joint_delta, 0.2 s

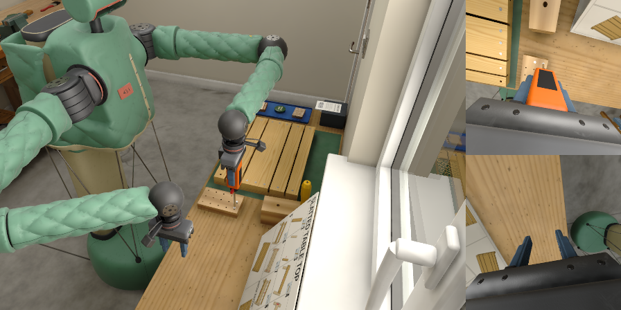R joints 104 88 -110 127 -94 85 -51, 545 -499 132, 0 0 -100, -100 -1 0, 48. L joints 92 9 -91 103 90 -88 93, 628 -213 184, 2 0 -100, 0 -100 0, 42. Torso joints 602. Base. Camera 903 -1049 1009, -24 73 -64, 95 32 0

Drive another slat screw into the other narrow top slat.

R500499500499500500500500 L497500498499497502499490 B500500500
